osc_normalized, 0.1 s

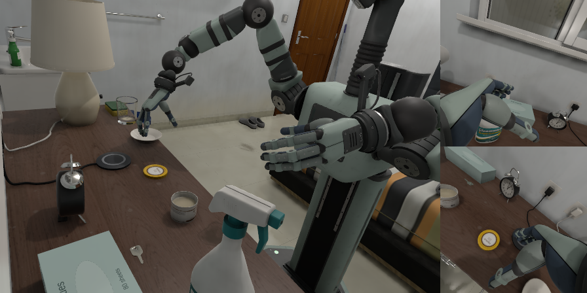R 496 -309 915, -19 27 -94, 98 3 -19, 81, tips 13 -10 103, 18 89 104, 3 90 105, -11 90 102. L 519 165 1104, 47 -79 -39, -87 -49 -4, 81, tips 13 10 103, 18 -89 104, 3 -89 105, -11 -90 102. Camera 837 438 1281, -55 -71 -44, -82 55 14

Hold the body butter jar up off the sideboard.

[0.017, 0.054, -0.064, -0.022, 0.002, 0.229, -1.00, 0.000, 0.000, 0.000, 0.000, 0.000, 0.000, 0.000, 0.000, 0.000, 0.000, 0.000, 0.000, 0.000, 0.000, 0.000, 0.000, 0.000, 0.000, -1.00, 0.000, 0.000, 0.000, 0.000, 0.000, 0.000, 0.000, 0.000, 0.000, 0.000, 0.000, 0.000]
